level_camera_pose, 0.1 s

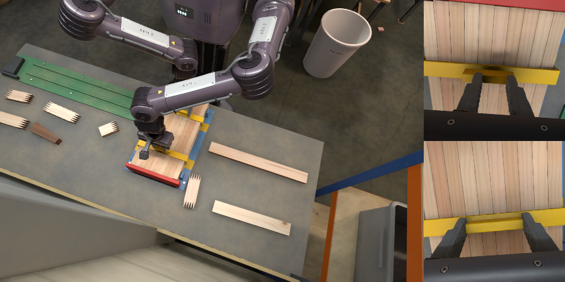R -77 846 480, -10 97 -23, -94 -2 33, 69. L -142 826 312, -1 100 0, -94 -1 33, 30. Base. Camera 933, 6 92 38, 100 -6 0
R481711370490597477406498533069 L465707328499600500406499533030 B500500500

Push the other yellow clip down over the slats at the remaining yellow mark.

R481712370491597477406500533059 L465709328500600500406500533030
